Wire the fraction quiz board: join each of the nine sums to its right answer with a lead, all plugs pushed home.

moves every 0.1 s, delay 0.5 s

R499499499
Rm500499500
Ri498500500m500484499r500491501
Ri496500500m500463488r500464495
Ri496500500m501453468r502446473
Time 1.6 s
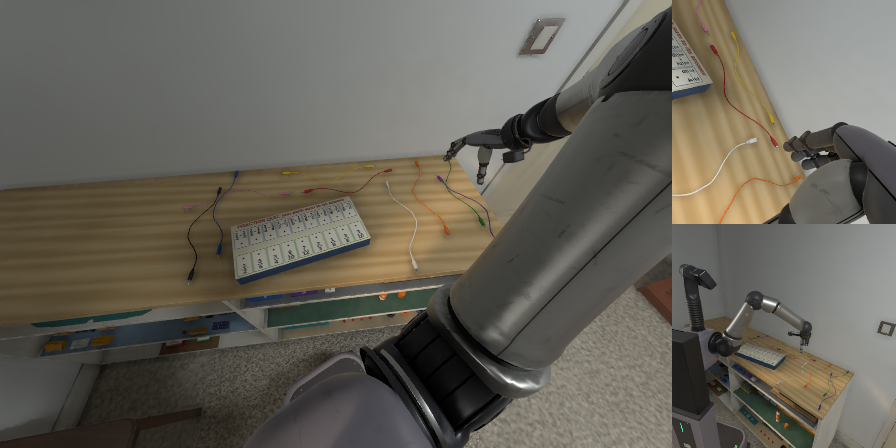C554 R578590355500600500449500586081t513490603i518589604m503589605r489590602e554513282 E470554

Ri497500500m502464463r502456456
Rm501484473r502480460
Rm501496488r501497478
Rm500498494
Rm500500496r500500497
R499497500m500500497r500500499
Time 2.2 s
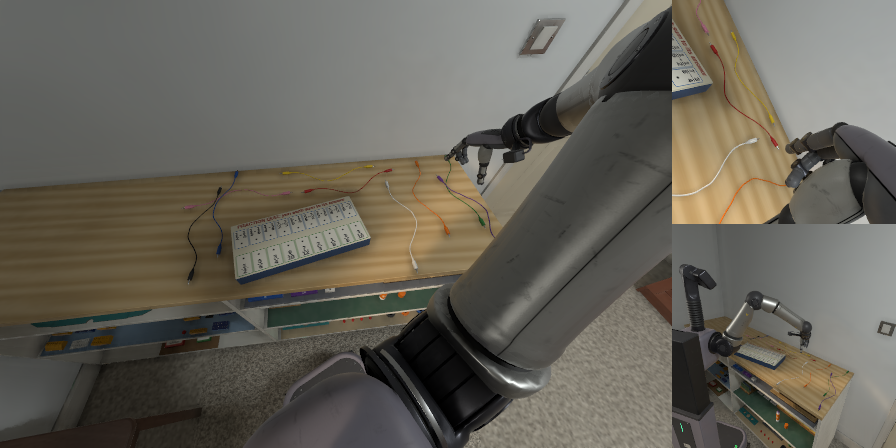C554 R578590355500600500450500586065t513490603i514589604m504545585r490543588e554513282 E470554

R499490500e500491501
R499480500e500482501
R499473499e500475500
R499472499e501474500
R499475499e502475501
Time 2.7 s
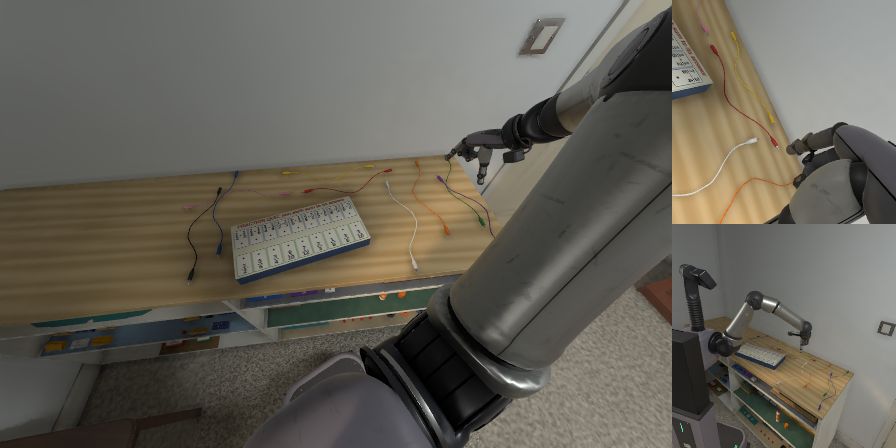C554 R578590355500600500450500586061t513489603i513589604m505536563r492534556e554513282 E470554

R499483500e502482501
R499492500
hold
hold
hold
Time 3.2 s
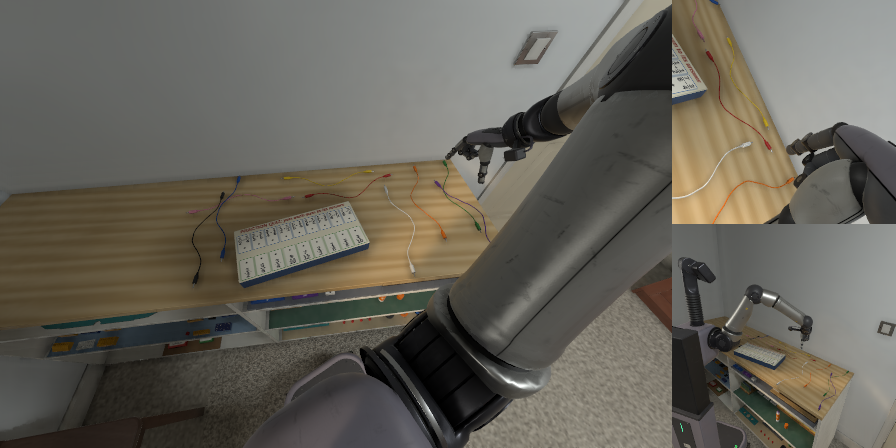C554 R578589355500600500450500586061t513489603i513589604m505537563r492534556e554514282 E470554

E504500
E523498
E552496
E575494
E580493
E561495
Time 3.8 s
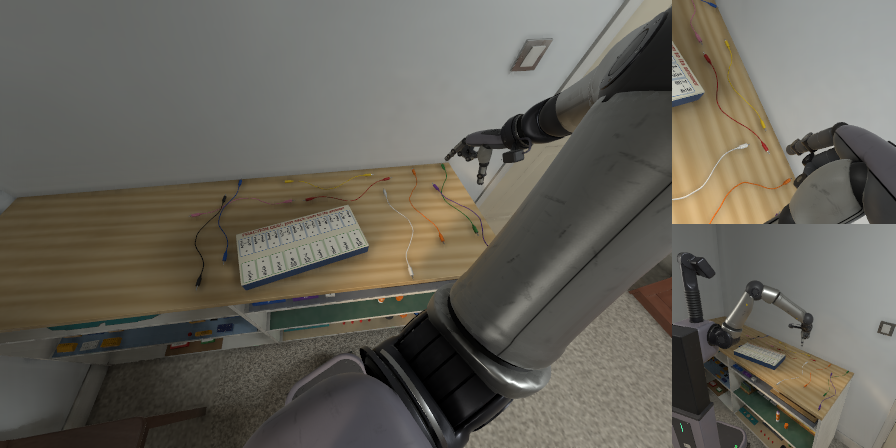C554 R578590355500600500450500586061t513489603i513589604m505537563r492534556e554513282 E470554

hold
hold
hold
hold
hold
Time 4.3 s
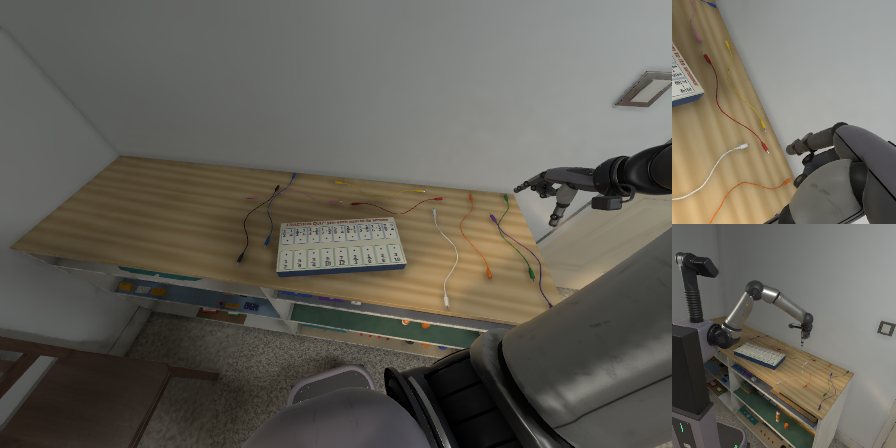C552 R613591325500600500478500598061t513489603i513589604m505537563r492534556e568514264 E487552

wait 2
B504503494
B515511479
B527519462
B536525450
B539527447
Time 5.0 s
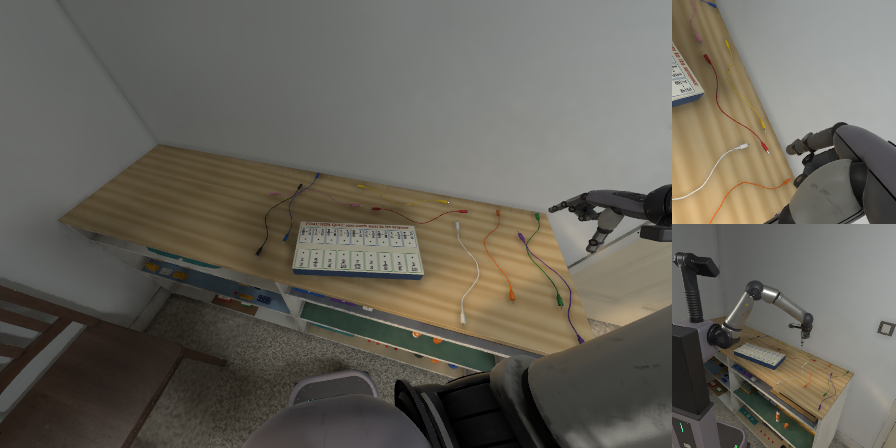C552 R620591316500600500486500599061t513489603i513589604m505537563r492534556e570514258 E492552

R499500501 B535524453
B524516467
B510507484
B507508486
B515517473
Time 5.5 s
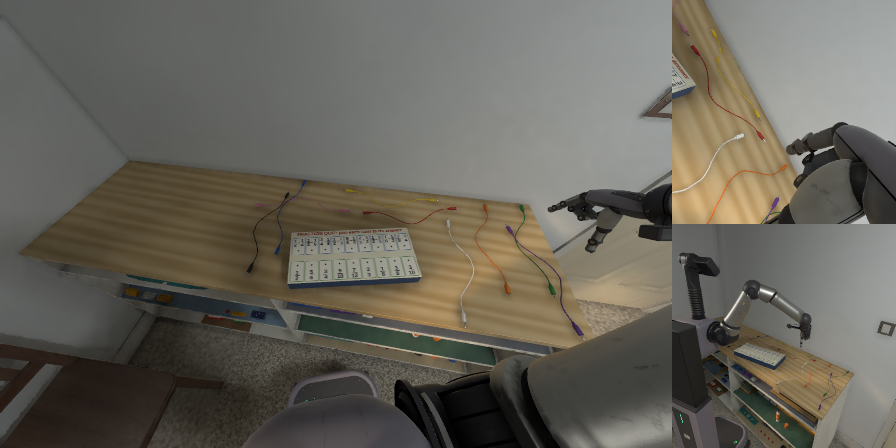C552 R620591316500600500486500599061t513489603i513589604m505537563r492534556e571513258 E492552

B526528456
B532534447
B532534448
B526527457
B515516474
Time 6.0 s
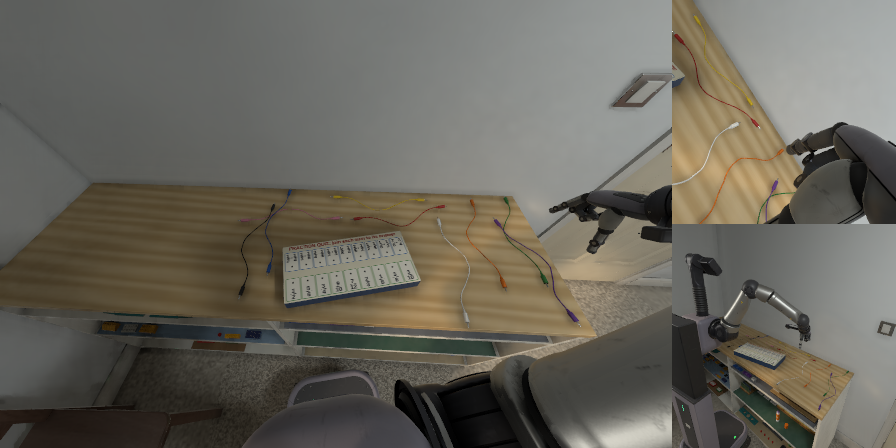C552 R620592316499600500486500599061t513489603i513589604m505537563r492534556e569514259 E492552

hold
hold
hold
hold
hold
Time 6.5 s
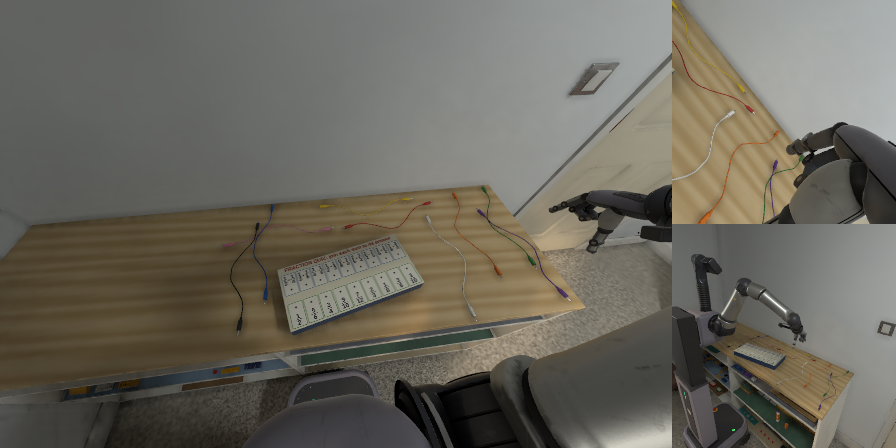C552 R621591316500600500486500599061t513489603i513589604m505537563r492534556e573514257 E492552

hold
hold
hold
R489497500499502505500t500507501i500493501e493499507
R476495501497505511500t500510499i500489497e483497515
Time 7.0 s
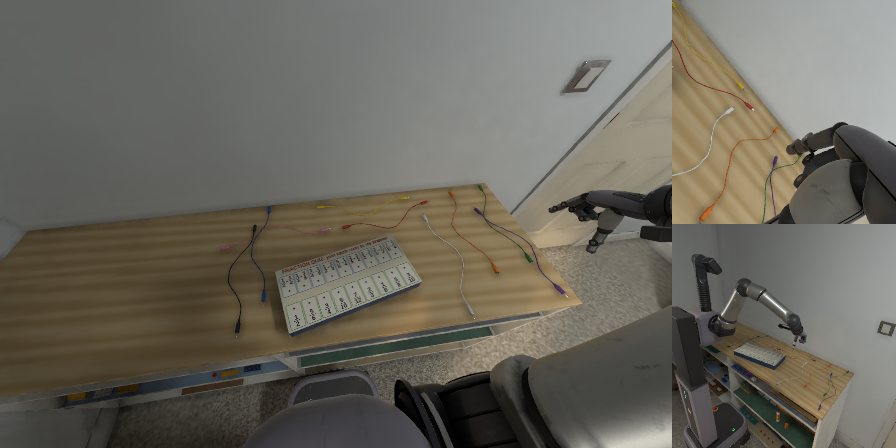C552 R620591316500600500486500599061t513489603i513589604m505537563r492534556e570514258 E492552

R458491503494508519500t500511495i500486491e469496526
R444489504491511525500t500512489i500488487e459499535
R432487506487513530500t500511488i500490490e451503540
R425487507484513532500t500512491i500490495e453504532
R422487507480512532500t501511496i501490499e458503523
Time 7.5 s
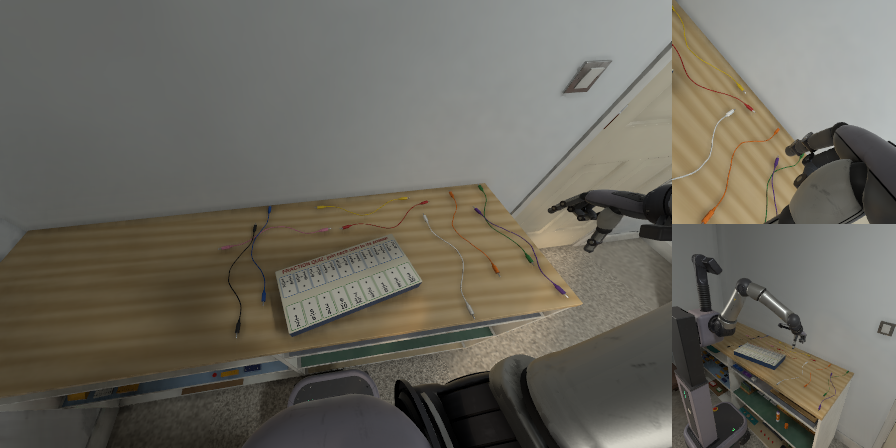C552 R618591316497600499487500599055t513493604i513584605m505537563r492534556e569513259 E492552

R420487506476511531500t501510498i501495499e462503515
R420487505473509528500t501504500i501495500e462504512
R419487505470507526500t500501500e462506511
R418487506467504522500t500499500
R417488506465502518500t500501500
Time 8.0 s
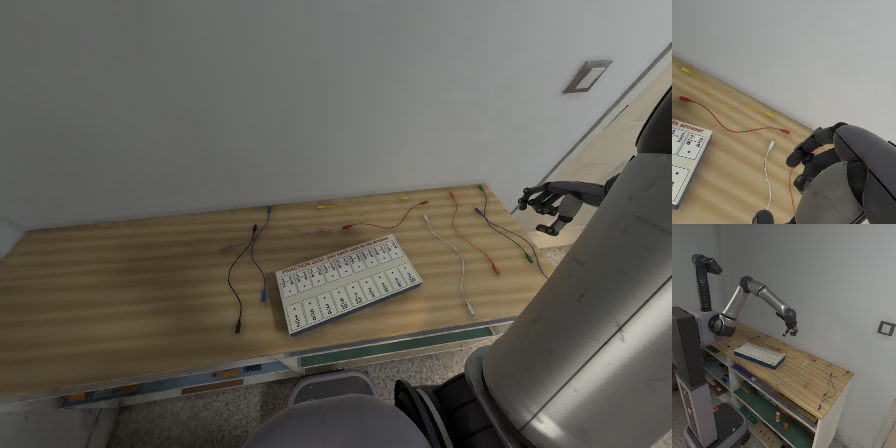C552 R592586318459590487501515599026t513512592i513565592m505537563r492534556e553513271 E492552

R417488506464500512500t500500499i500498499e465506502
R416487506464499508500t500506498i501493497m500500498r500500498e475501494
R416487505465497502500t500502499i500498499m500500499r500500499e485497490
R416486505466496498500t501506499i501495499m500500498r500500498e493496490
R416485505468495492500t500500501i499504502m500500501r500500501e496497493
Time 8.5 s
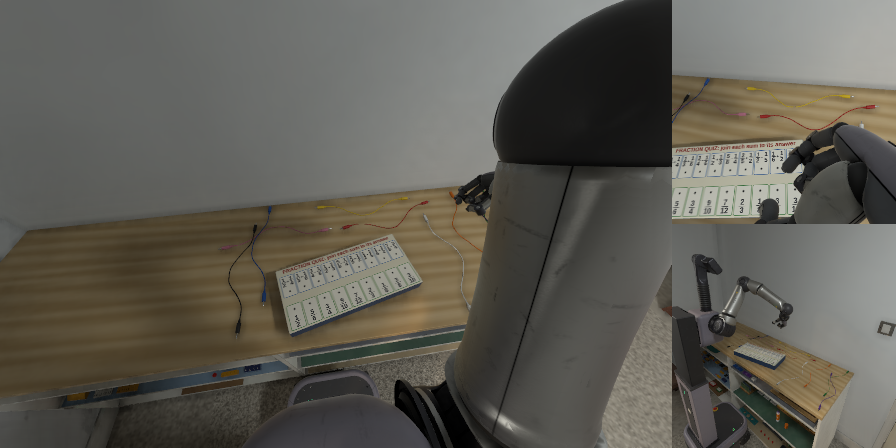C552 R557580320427558463499554584017t514518591i514558592m505537563r492534556e536515277 E492552

R416485505471495488500e498500499
R419484504475496484500i499504501e496503503
R425485504480497483500e494507508
R439487503486499486500e495507509
R455490502492500491500e498505508
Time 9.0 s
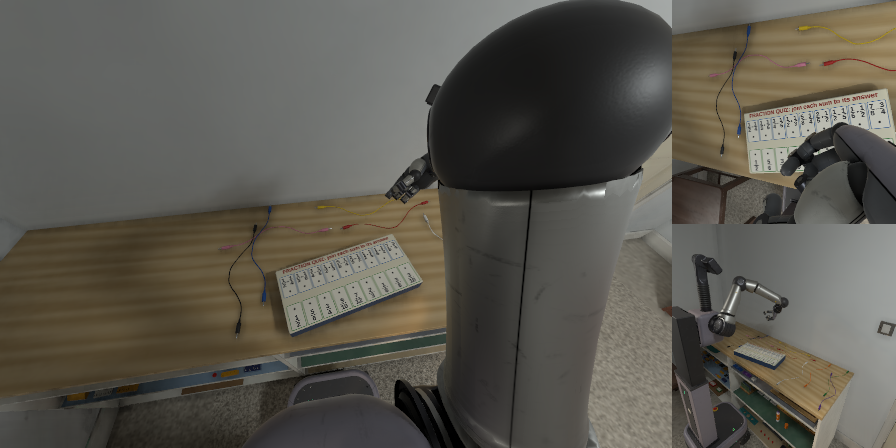C552 R522574322426526439493588546010t514523590i515553590m505537561r492534554e525516276 E492552

R474494500496500495500e500503504
hold
hold
hold
hold
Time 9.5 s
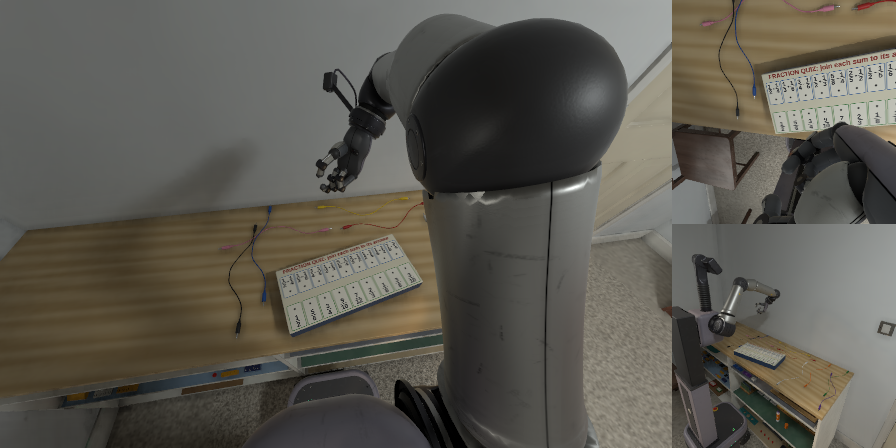C552 R492568323434520428512598516013t514522591i514558592m505537562r492534555e523517277 E492552

hold
hold
R499499499
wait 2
R501506504501500506500e512501507
R505515510503499513500e524504514
R511531521510499519500e532510522
R516545531518499522500
R519555539527500521500
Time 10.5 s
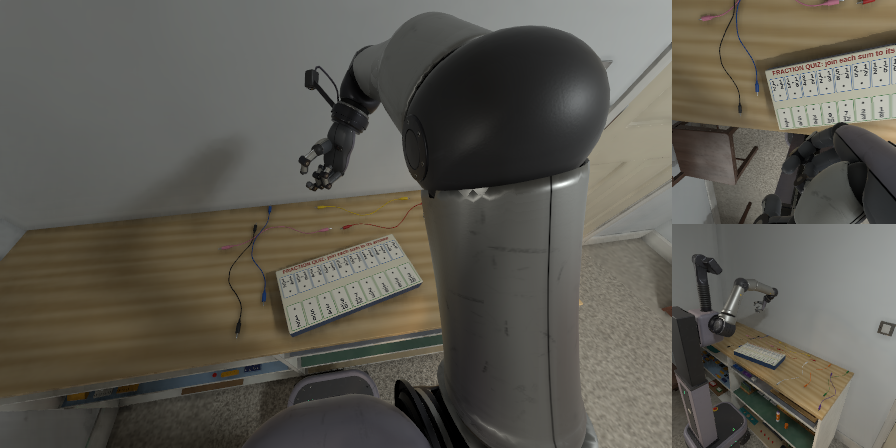C552 R487567323435520427515598513013t514521591i514558592m505537562r492534555e523518278 E492552

R521561542534500517500
R522563543539500511500
R522564543542499506500
R522564544543498500500
R521564544543497495500
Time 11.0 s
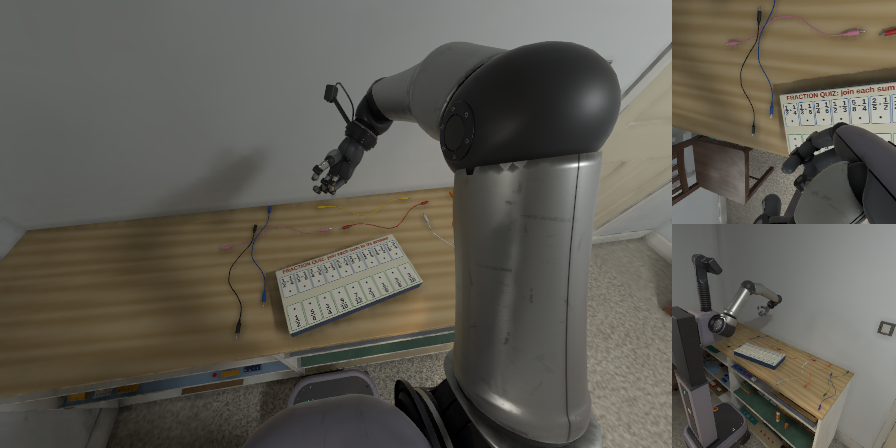C552 R491578331432514428493596526013t514521591i514558592m505537562r492534555e532521285 E492552

R520564543542496490500e514528518
R519564541541494485500
R517564538540492479500
R515563534537490475500
R512558529534488471500
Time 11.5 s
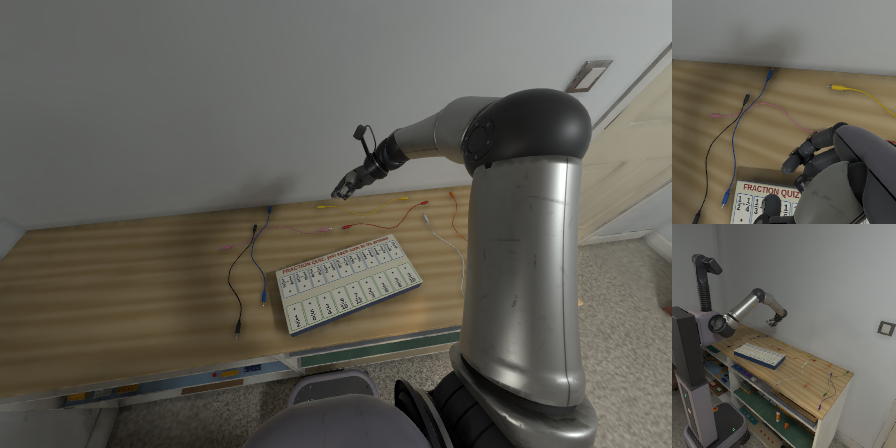C552 R500605350430542442479565573013t514521591i514558592m505537562r492534555e544531295 E492552

R509552524530486469500
R505543519526485468500
R502535515522485469500
R501530512516488475500
R502525510511491482500
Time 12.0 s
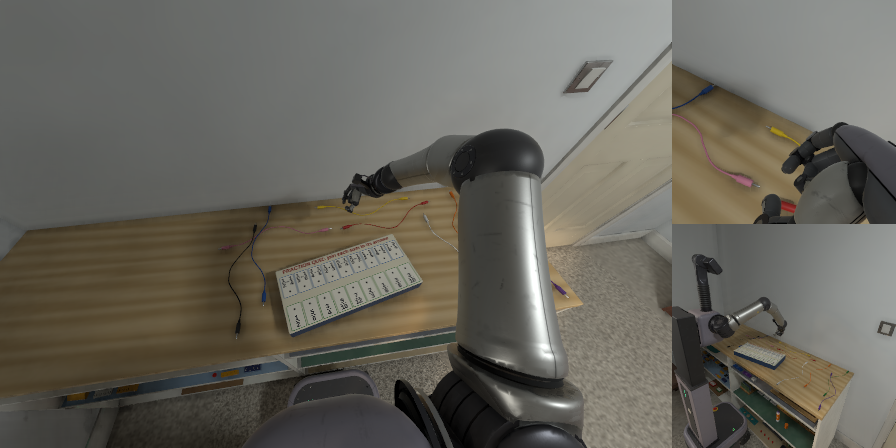C552 R509634367452583471479521596013t514521591i514558591m505537562r492534555e549544302 E492552

R502517506506495490500
hold
hold
hold
hold
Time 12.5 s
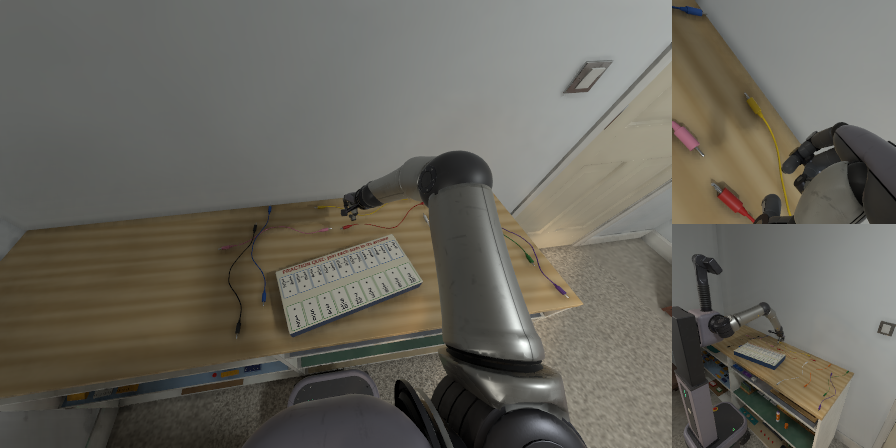C552 R513652376494600496464502593013t514521591i514558591m505537562r492534555e542554307 E492552

hold
R496509497501501500500
R494520494501502500500
R493531493500503500500
R493534493500503500500
R495530495
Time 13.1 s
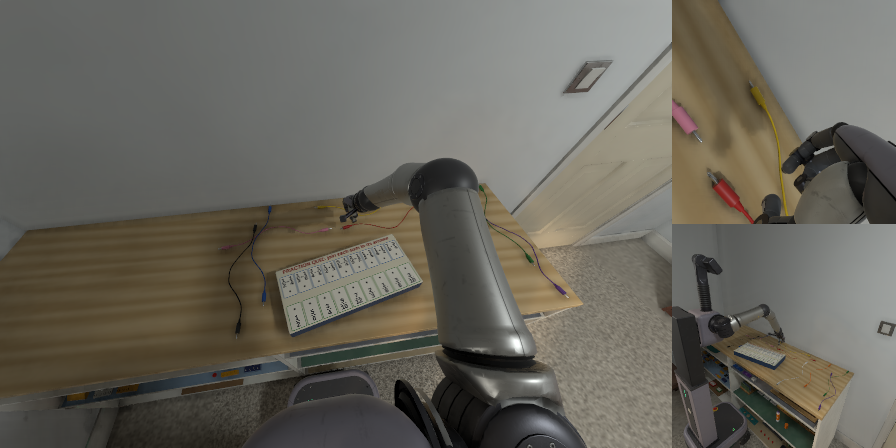C552 R513655377500600499461500592013t514521591i514558591m505537562r492534555e540558308 E492552

R497522496
R499512498
hold
hold
hold
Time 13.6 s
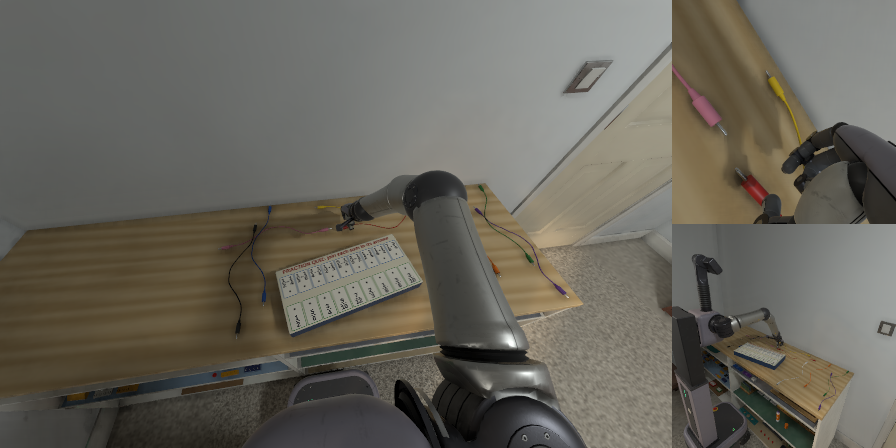C552 R511666375500600500464500593013t514521591i514558591m505537562r492534555e540564309 E492552

hold
R499500499
R499501499
hold
R499501499
R500501499
R500501499
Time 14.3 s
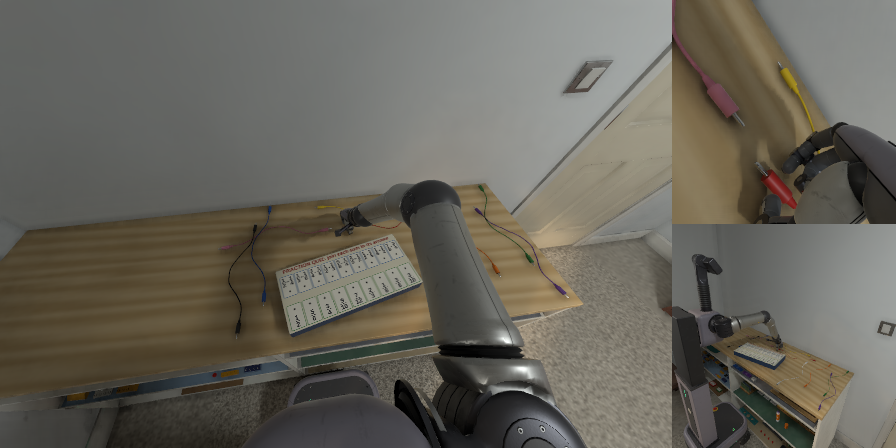C552 R511670375500600500465500594013t514521591i514558591m505537562r492534555e540570310 E492552

hold
hold
R499499499
hold
hold
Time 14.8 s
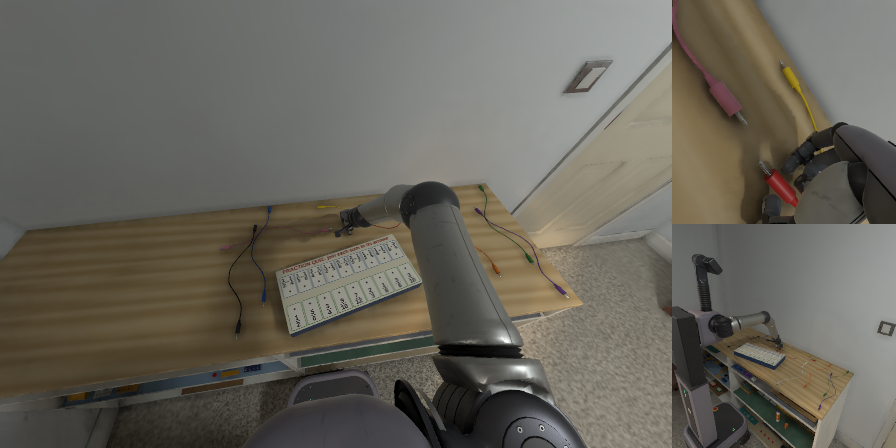C552 R511671375500600500465500594013t514521591i514558591m505537562r492534555e540570310 E492552

hold
R499500499500501500500
R500501499
hold
R500501499
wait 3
R499501499500499499500
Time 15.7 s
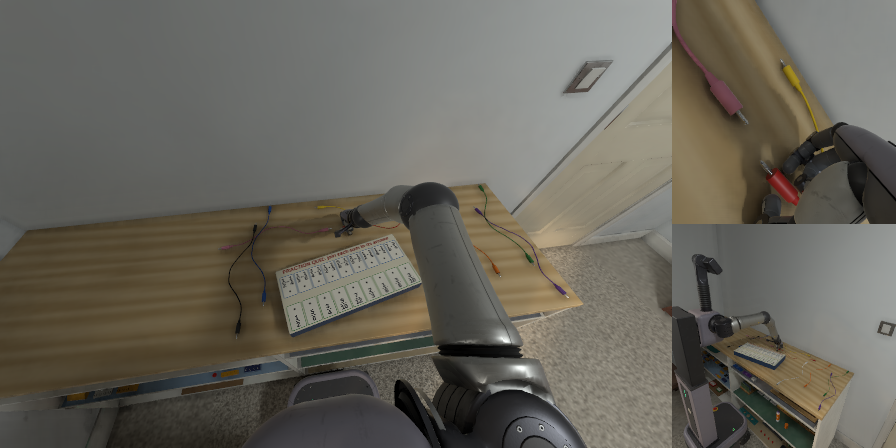C552 R511671375500600500466500594013t514521591i514557591m505537562r492534555e540571310 E492552

R500500499t500504500i500497501
R500501499t501505500i501496501
hold
Ri500495500
R499500498i500495500
Rt500501500
R499498498t500502500i501496501
R499494498t500502500i501496501
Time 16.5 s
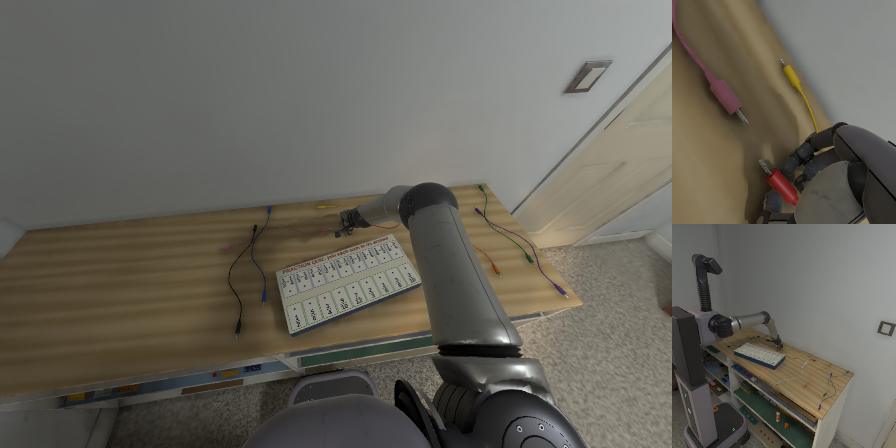C552 R511671375500600500465500594008t514525591i515555591m505537562r492534555e539571310 E492552

R499490499t500498500i499500500
R500490499t500505497i500495496m500500499r500500499
Rt501512493i502489492m500500497r500500497
Rt502517490i503486490
Rt502515492i503487492m500500497
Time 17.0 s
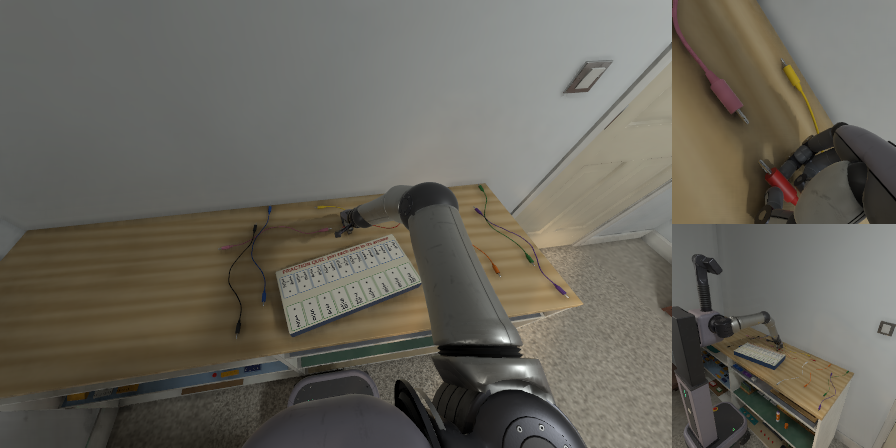C552 R511671375500600500465500594003t515527591i515549592m505537562r492534555e539571310 E492552

R499499500t502515493i502486492m500500497r500500498
Rr500500498
Ri503485491m500500497r500500498
Rr500500498
R500496499
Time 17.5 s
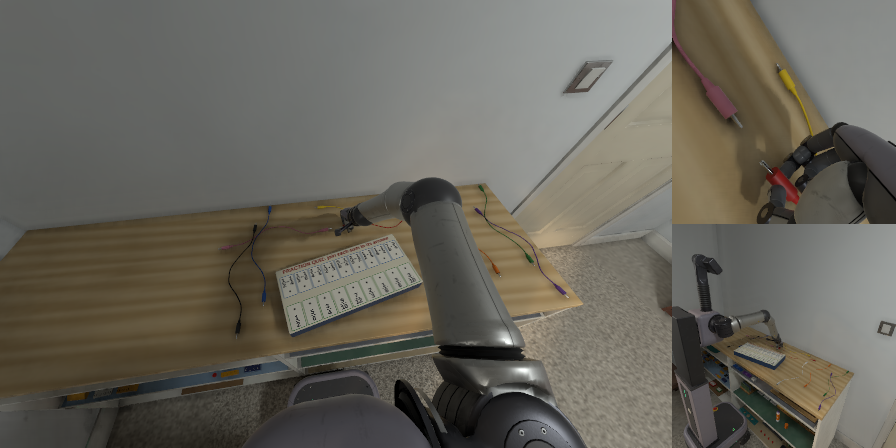C552 R511669375500600500465500594000t515529589i516548590m505537559r492534553e539568309 E492552

R499487499500499500500t503515492m500500498r500501498
R498474499500496501500
R492457498501490500500
R485442498502484500500m500501499r500501498
R474432497504479498500
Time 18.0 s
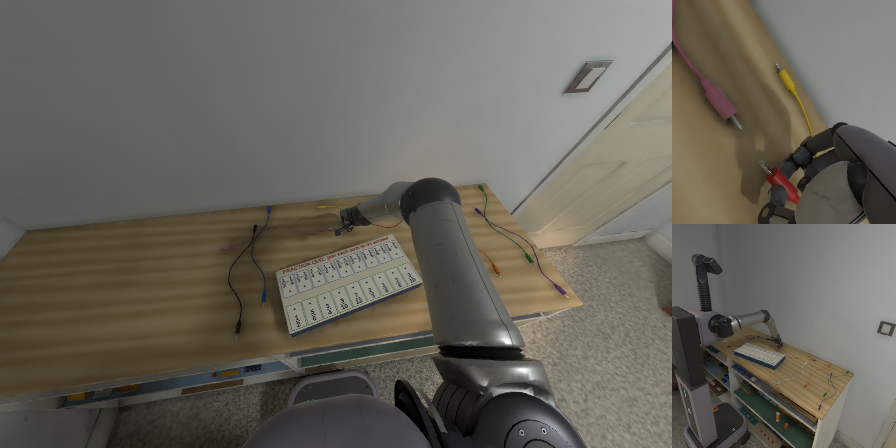C552 R511669375500600500465500594000t514530589i516547591m505537555r492534550e539568309 E492552

R466428496505476496500
R459428495507474494500
R456429495508473493500
R454430495509473492500
R453431495511474491500
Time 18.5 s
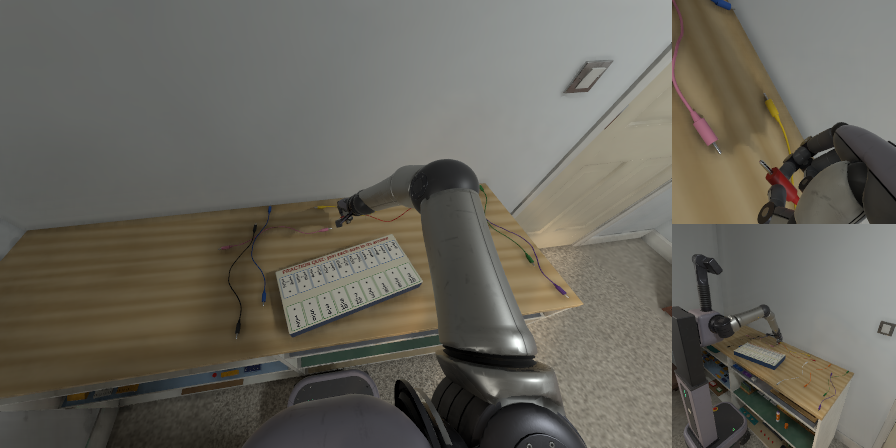C552 R508654375500600502453499588000t514530589i516547591m505537553r492535548e540558308 E492552

R452431494512475490500
R453432494513476489500
R456435494513478490500e473479477
R460441495512480491500
R467453496510485493500
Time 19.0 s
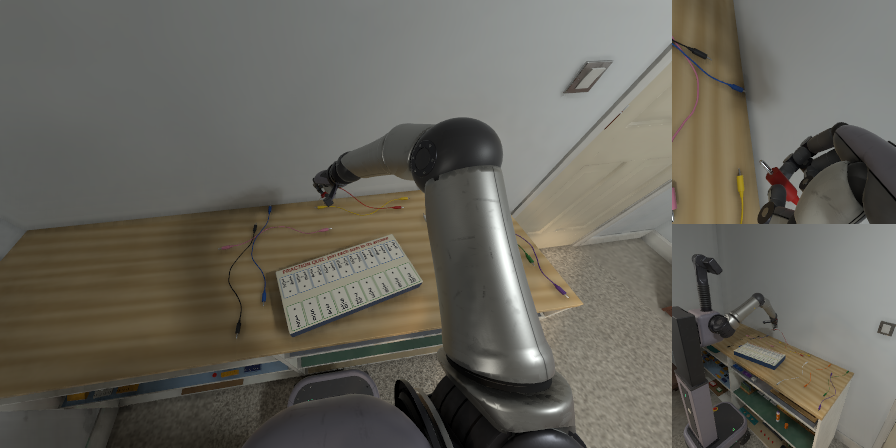C552 R491624374507599514424496564000t514530589i516547591m505538553r492536547e534540301 E492552

R476465497507489495500
R486480498504494498500
hold
hold
hold
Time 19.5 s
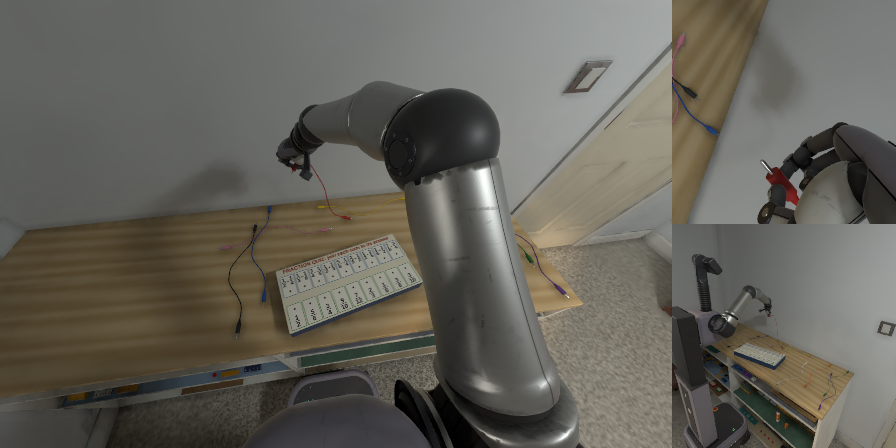C552 R473597373513593535406499535000t514530589i516547591m505538553r492536547e524530291 E492552

R500499499
hold
B496499500
B485498500
B471496500
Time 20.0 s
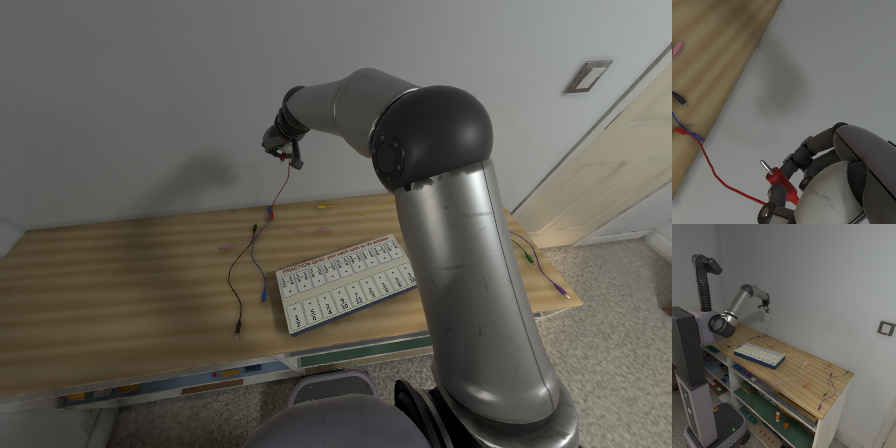C552 R468590373512591540404501528000t514530589i516547591m505538553r492536547e520528289 E492552

Rt503514493i503485490r500501500 B464494500
B468495501
B481497501
hold
hold
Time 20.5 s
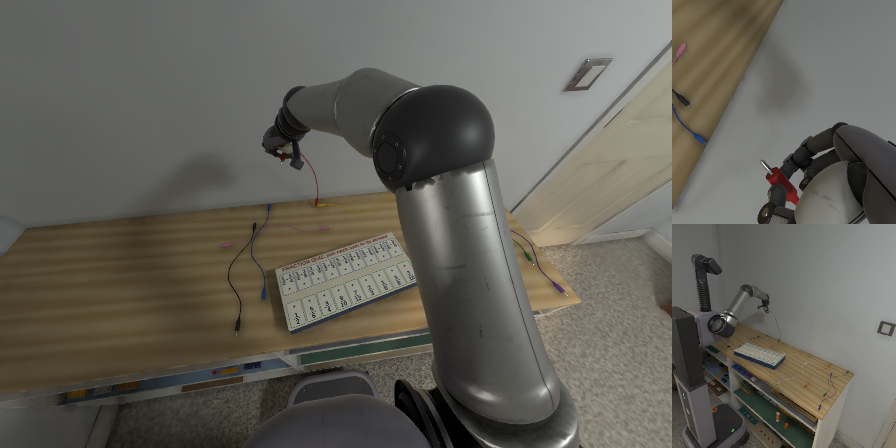C552 R468591372513591540404501528000t514530589i516547591m505538553r492536547e521528288 E492552

hold
hold
hold
hold
hold
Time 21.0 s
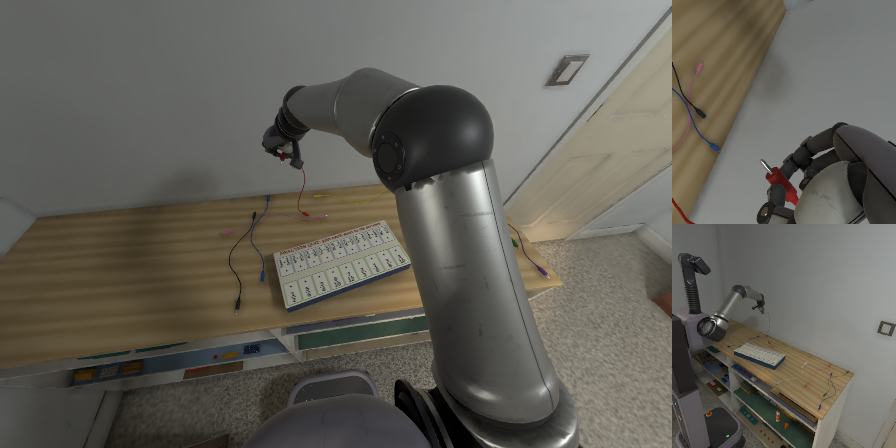C552 R468590373512591540404500528001t515529589i516547591m505538553r492537547e520528290 E492552

hold
hold
R501499498501500499500
R510502497503499496500
R522507495507498492500
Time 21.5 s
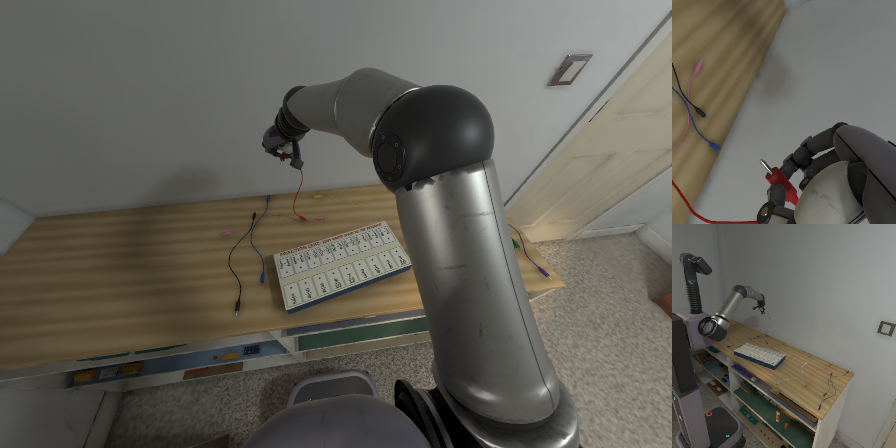C552 R468590373512591540404500528001t515529589i516547591m505538553r492537547e521528289 E492552

R540514493512497486500
R556519490516495481500
R568523488518493479500
R575526487518492480500
R577530485517491484500
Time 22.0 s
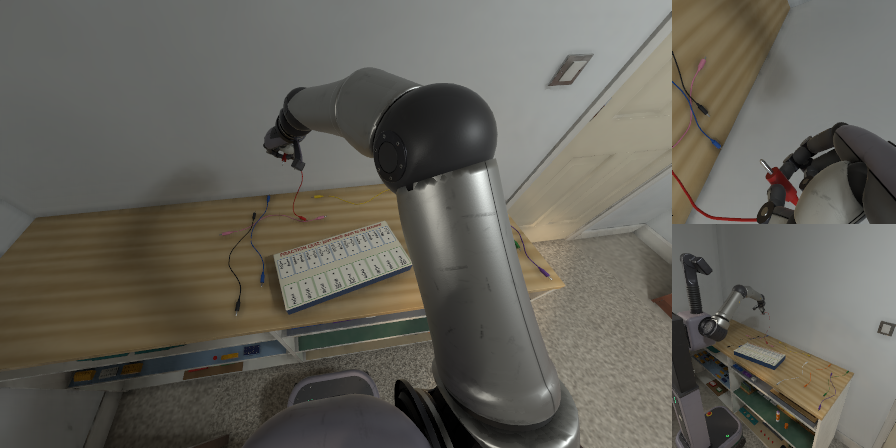C552 R470590372514590542404502528001t515529589i516547591m505538553r492537547e521528288 E492552

R577533484515491489500
R574538481512492495500
R571543478511493500500
R564550474509495506500e594538508
R557556473509497510500
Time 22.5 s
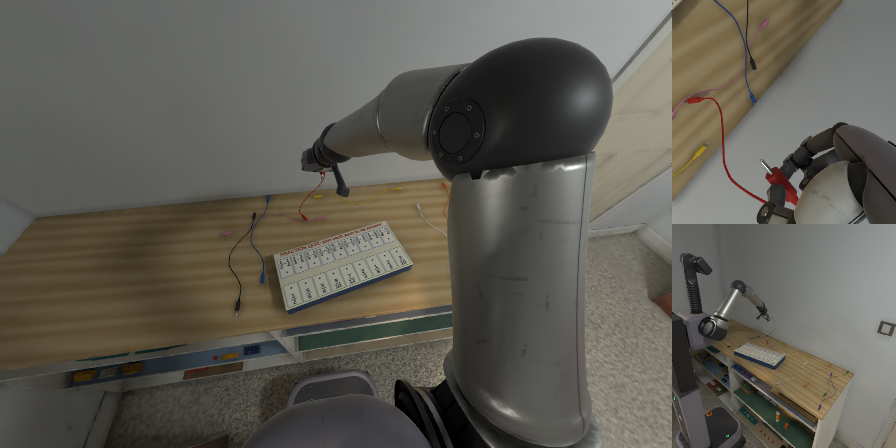C552 R496599370531571563405521522001t515529589i516547591m505538553r492537547e529520283 E492552

R551562477511499514500
R545566484514501516500
R536562494517501512500
R528554502518500506500
R518541507514499501500
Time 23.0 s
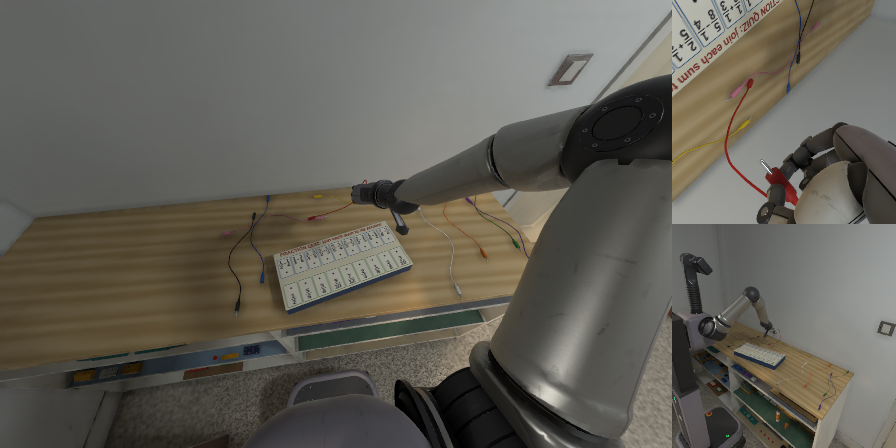C552 R526616362525558578403520516001t515529589i516547591m505538553r492537547e560525286 E492552

R511530508509498499500
R505518506
R502508503502499500500
R500502500
Rt503514494i503485489
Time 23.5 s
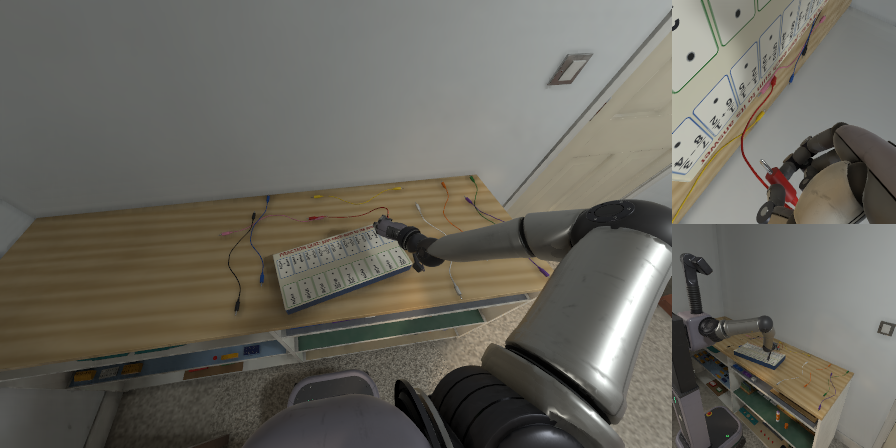C552 R542641359517543589402501518001t515529589i516547591m505538553r492537547e589557287 E492552

hold
hold
R502505499506500499500
R505511498511500498500
R505515497512500498500e498522504
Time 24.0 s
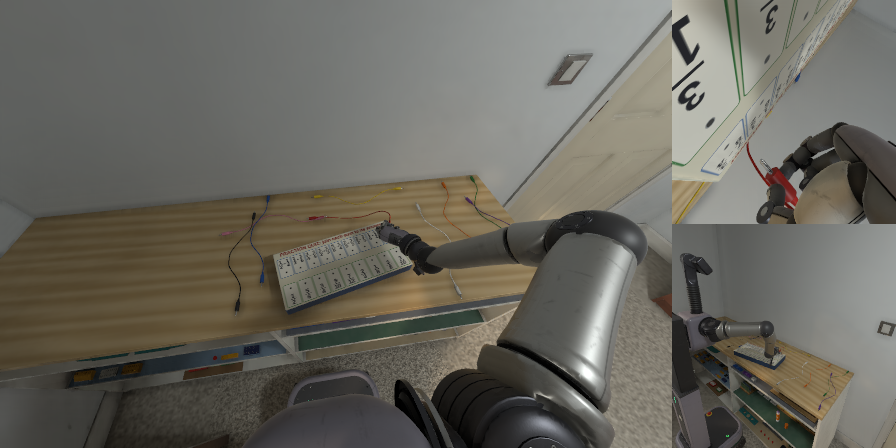C552 R544648361515538591401500516001t515529589i516547591m505538553r492537547e588565290 E492552

R503513497510500498500
R500509498
R499506498
R499505499
R499504499499500500500
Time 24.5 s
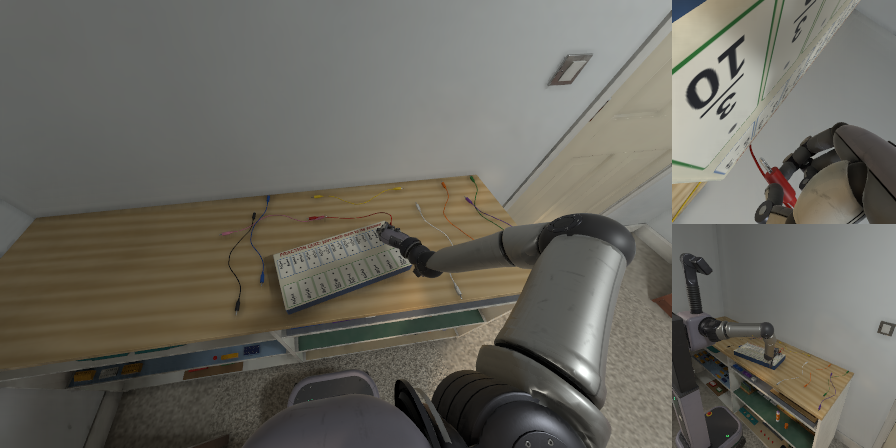C552 R546650360516531594401500516001t516529590i516547591m505538553r492537547e588568291 E492552

R499503498494500501500
R499503496489500502500
R499501496490500502500
hold
hold
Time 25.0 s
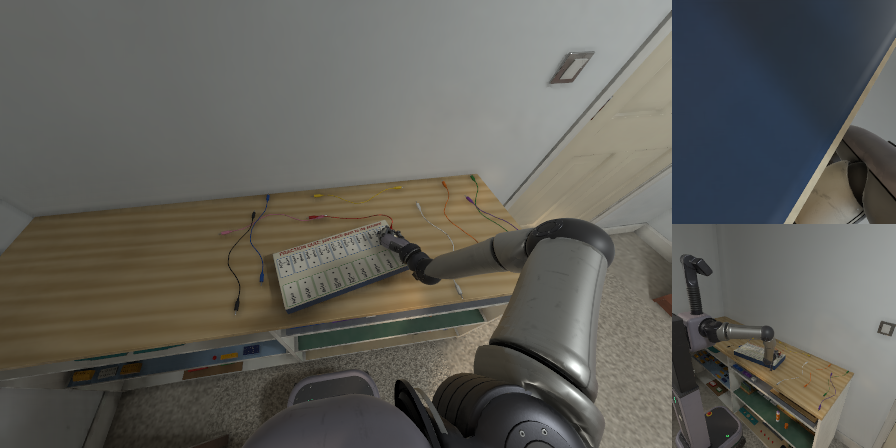C552 R546652360516524596401500516001t516529590i516547591m505538553r492537547e587572292 E492552

hold
hold
hold
hold
R499501497t502515492
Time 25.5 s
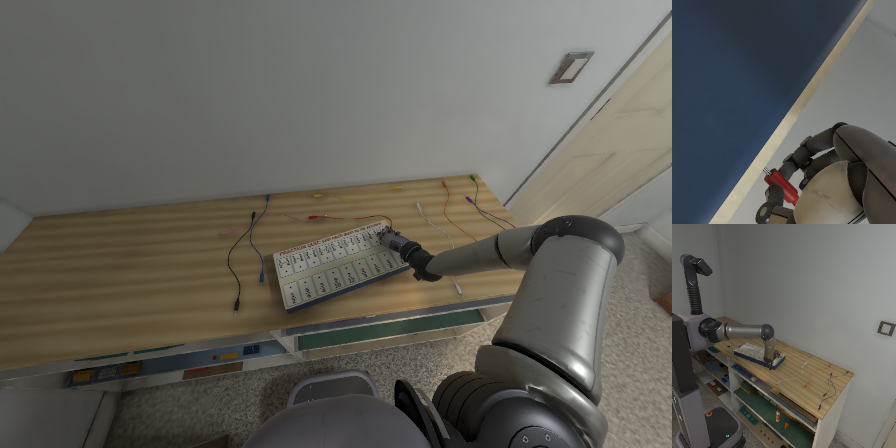C552 R546653359515534593401500516001t515529590i516547591m505538553r492537547e587570291 E492552

R499502495499500500500
R500503495
R500504495
R501506496
R501508496
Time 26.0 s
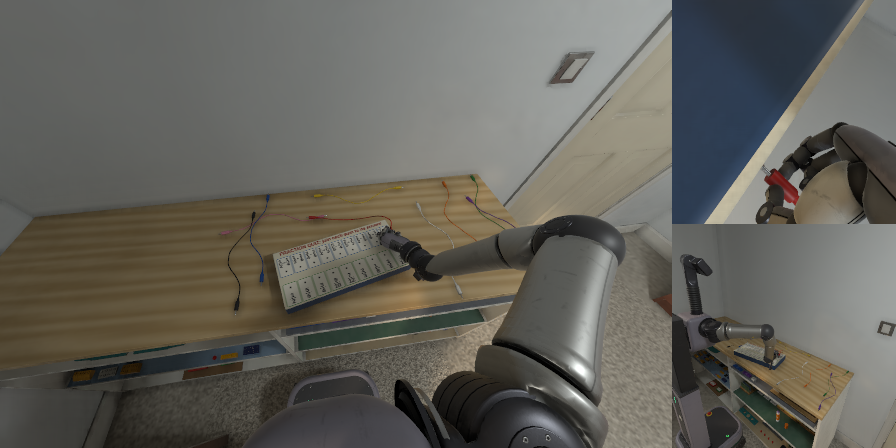C552 R546653359515535593401500516001t515529590i516547591m505538553r492537547e587569291 E492552

R501509498
R501509498
R501509498
R501509498
hold
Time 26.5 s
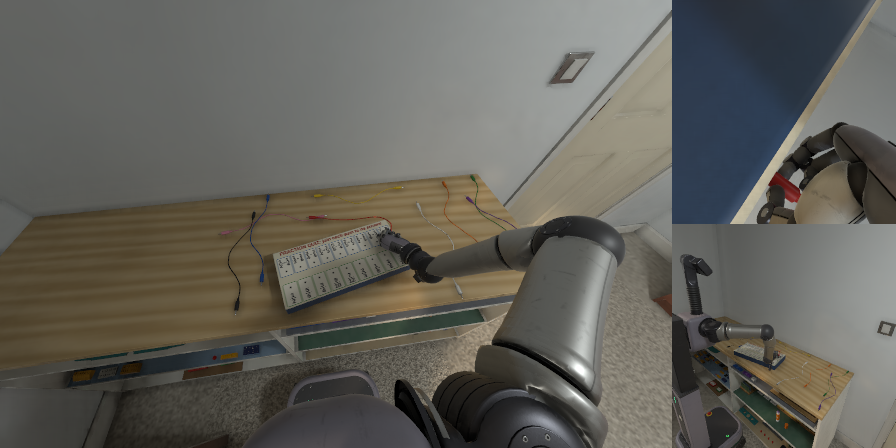C552 R546654358515535592401499516001t515529590i516547591m505538553r492537547e587570291 E492552

R501505499
hold
hold
Rt505515492
hold
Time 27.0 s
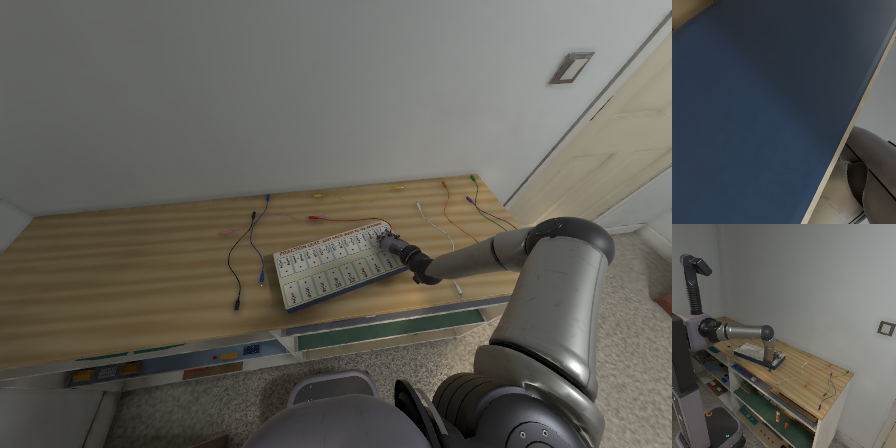C552 R546656358515535593401499516001t514529590i516547590m505538553r492537547e587572292 E492552

hold
hold
hold
hold
hold
